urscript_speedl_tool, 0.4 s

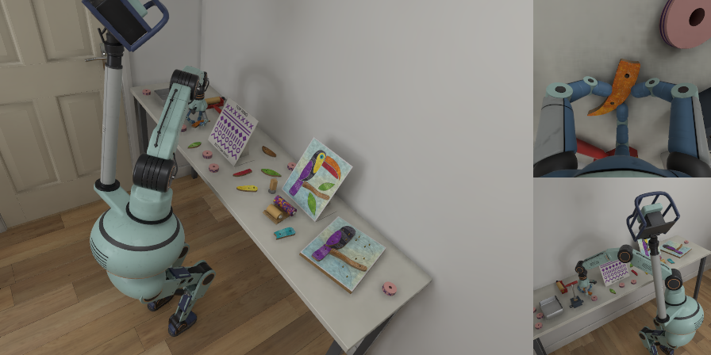R -224 978 1577, 0 100 0, -79 0 61, 29, tips 0 -24 132, 19 11 132, -19 11 132. Base. Camera 981, 9 63 77, 99 -15 0

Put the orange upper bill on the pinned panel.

speedl(in_tool([0.018, -0.038, -0.116, -0.34, -0.54, 0.09]), a=5)
rq_move(232)
set_thumb([0.000, 0.004, -0.001])
set_index([-0.001, -0.003, 0.001])
set_middle([0.000, -0.003, 0.001])
set_base([0.000, 0.000, 0.000])
